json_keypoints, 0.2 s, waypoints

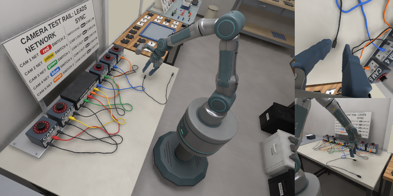R 455 -319 74, 34 -8 -94, 91 -22 35, 34. Base. Camera 615 606 842, -16 -65 -74, -98 5 17
{"arm": {"points": [414.0, -309.5, 186.4, 430.6, -312.5, 64.5, 479.8, -324.6, 83.5]}, "base": [0.0, 0.0, 0.000]}

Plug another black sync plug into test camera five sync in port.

{"arm": {"points": [402.7, -318.4, 167.3, 418.0, -322.6, 45.3, 466.6, -337.2, 63.9]}, "base": [0.2, 0.0, 0.000]}
